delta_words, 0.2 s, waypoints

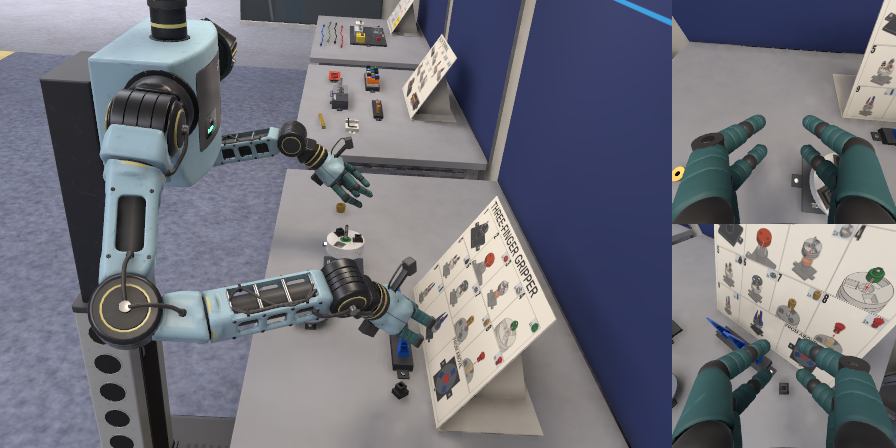R 178 663 818, 61 64 47, 60 1 -80, 27, tips 19 -22 131, 19 22 131, -19 21 131, -19 -22 131. L 102 666 1312, 78 62 4, 7 -2 -100, 37, tips 19 27 131, 19 -27 131, -19 -27 131, -19 27 131. Base. Camera 837, 3 50 87, 100 -6 0

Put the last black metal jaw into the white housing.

R down 60 tipaway 0 open 1t500500500i500500500m500500499r500500499 L left 10 away 70 ccw 4 tipleft 2 close 1i500500500m500500500r500500500 B500500500
